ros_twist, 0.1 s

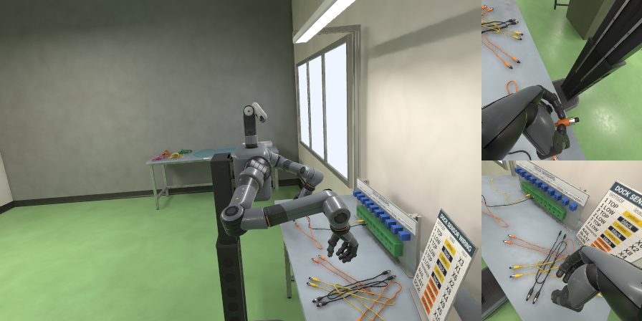R 335 -470 243, -38 17 -91, 89 34 -31, 24, tips 17 26 124, 25 67 125, 6 67 125, -14 67 121. L 264 198 183, -53 57 -63, 18 80 58, 1, tips 17 -32 108, 25 -56 110, 6 -45 65, -13 -42 58. Base. Camera 71 -1491 849, -5 98 -22, 100 4 -9

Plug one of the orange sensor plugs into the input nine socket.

right_twist: {linear: {x: 0.000, y: 0.000, z: 0.000}, angular: {x: 0.00, y: 0.00, z: 0.00}}
right_gripper: {position: 0.024}
right_thumb: {thumb_x: 0.000, thumb_y: 0.000, thumb_z: 0.000}
right_index: {index_x: 0.000, index_y: 0.000, index_z: 0.000}
right_middle: {middle_x: 0.000, middle_y: 0.000, middle_z: 0.000}
right_ring: {ring_x: 0.000, ring_y: 0.000, ring_z: 0.000}
left_twist: {linear: {x: 0.019, y: -0.097, z: 0.174}, angular: {x: -0.10, y: 0.46, z: 1.09}}
left_gripper: {position: 0.000}
left_thumb: {thumb_x: 0.000, thumb_y: 0.000, thumb_z: 0.000}
left_index: {index_x: 0.000, index_y: 0.000, index_z: 0.000}
left_middle: {middle_x: 0.000, middle_y: 0.000, middle_z: 0.000}
left_ring: {ring_x: 0.000, ring_y: 0.000, ring_z: 0.000}
cmd_vel: {linear: {x: 0.000, y: 0.000}, angular: {z: 0.00}}
